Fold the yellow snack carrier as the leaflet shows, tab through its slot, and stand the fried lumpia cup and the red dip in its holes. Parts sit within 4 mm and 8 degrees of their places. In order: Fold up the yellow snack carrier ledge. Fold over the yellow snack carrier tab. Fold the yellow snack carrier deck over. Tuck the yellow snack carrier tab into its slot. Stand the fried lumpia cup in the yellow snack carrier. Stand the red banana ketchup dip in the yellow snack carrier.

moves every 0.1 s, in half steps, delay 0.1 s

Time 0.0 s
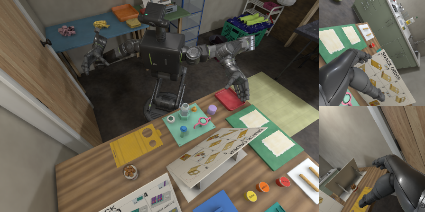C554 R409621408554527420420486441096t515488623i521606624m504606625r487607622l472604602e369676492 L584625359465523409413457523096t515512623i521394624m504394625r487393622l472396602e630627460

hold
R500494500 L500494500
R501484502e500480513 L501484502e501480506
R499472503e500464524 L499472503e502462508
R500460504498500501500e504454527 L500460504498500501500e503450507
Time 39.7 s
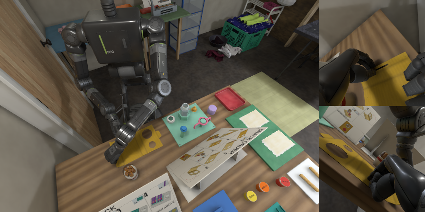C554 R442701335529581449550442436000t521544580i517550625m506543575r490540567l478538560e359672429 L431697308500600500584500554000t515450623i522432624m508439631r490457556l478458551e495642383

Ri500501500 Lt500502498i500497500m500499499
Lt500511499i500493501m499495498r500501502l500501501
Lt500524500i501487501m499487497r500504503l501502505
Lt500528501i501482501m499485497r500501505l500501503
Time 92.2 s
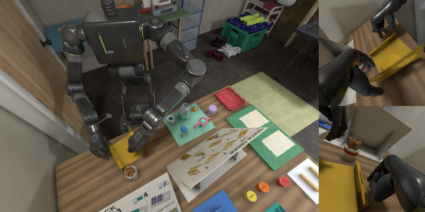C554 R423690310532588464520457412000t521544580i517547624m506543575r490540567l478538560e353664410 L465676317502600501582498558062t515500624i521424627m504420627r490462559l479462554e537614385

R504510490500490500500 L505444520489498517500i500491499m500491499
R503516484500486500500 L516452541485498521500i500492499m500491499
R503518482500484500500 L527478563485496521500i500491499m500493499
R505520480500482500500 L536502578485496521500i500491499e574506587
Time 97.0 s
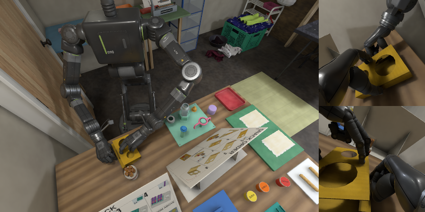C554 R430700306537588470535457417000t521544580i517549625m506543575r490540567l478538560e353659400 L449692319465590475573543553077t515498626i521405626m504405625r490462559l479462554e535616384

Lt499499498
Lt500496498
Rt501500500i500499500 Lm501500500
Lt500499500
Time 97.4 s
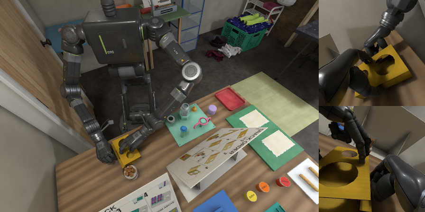C554 R430700306537588470535457417000t520544580i517549625m506543575r490540567l478538560e353659400 L449692319465590475573543553076t515496624i521405626m504405625r490462559l479462554e535616384

Lt499506500
Ri500499500 Lt499513500
Lt499513499m499500500
Lt500504500
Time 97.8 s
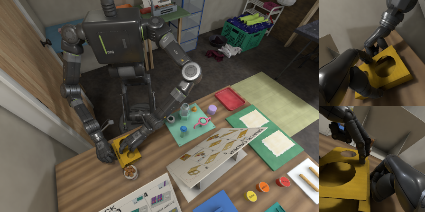C554 R430700306537588470535457417000t521544580i517547624m506543575r490540567l478538560e353659400 L449692319465590475573543553085t514505624i521405626m505405625r490462559l479462554e534616384

Lt501494501m499500500
Lt501492501
Lt501493501
Lt501491501
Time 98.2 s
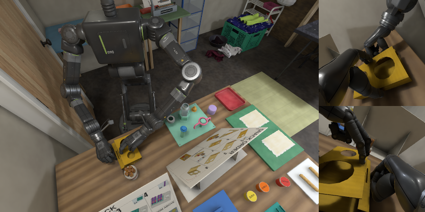C554 R430700306537588470535457417000t521544580i517547624m506543575r490540567l478538560e353659400 L449692319465590475573543553082t515503624i521405626m503405625r490462559l479462554e534616384

Lt501489500m501501501
Rt499500500 L498498500t501489500m501500500
L494498498
L492498496t499498500
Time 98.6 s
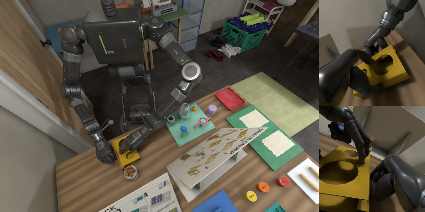C554 R430700306537588470535457417000t521544580i517548625m506543575r490540567l478538560e353659400 L449692319465590475573543553074t516495624i521405626m504405625r490462559l479462554e534616384

Lt498503500
Rt501500500 L496498500t498508500
Lt498510500
Lt499509499
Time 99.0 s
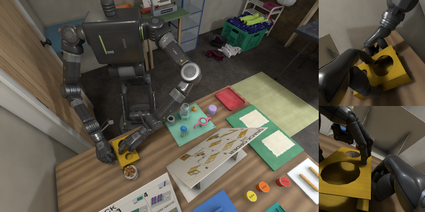C554 R430700306537588470535457417000t521544580i517548625m506543575r490540567l478538560e353659400 L448692318465590475573543553081t514501624i521405626m504405625r490462559l479462554e533616383

Lt501502500
Lt502496500m499500500
Lt501494501
Lt501491501
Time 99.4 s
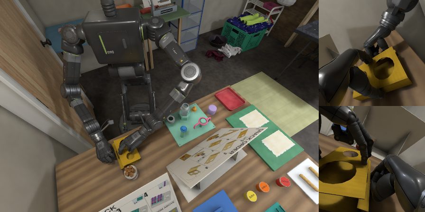C554 R430700306537588470535457417000t521544580i517548625m506543575r490540567l478538560e353659400 L448692318465590475573543553084t514505624i521405626m504405625r490462559l479462554e533617383

L498498500t502488500
L496496498t502486499
L494496498t502488499m501500500
L496498500500500498500t500493500
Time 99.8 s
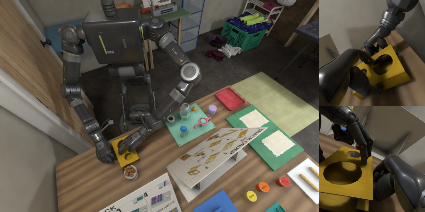C554 R430700306537588470535457417000t521544580i517549625m506543575r490540567l478538560e353659400 L448692318465590475573543553074t516495624i521405626m503405625r490462559l479462554e533616383

Lt499500501
L498498502500500500500t498504502
Lt498504502
Lt498505501
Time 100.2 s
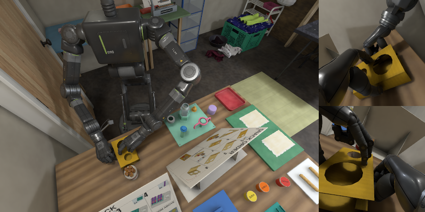C554 R430700306537588470535457417000t521544580i517549625m506543575r490540567l478538560e353659400 L448692318466591475573542553078t515498625i521405626m504405625r490462559l479462554e533617383

Ri500498499 Lt498506499
Lt499504499
Lt501502499
Ri500501500
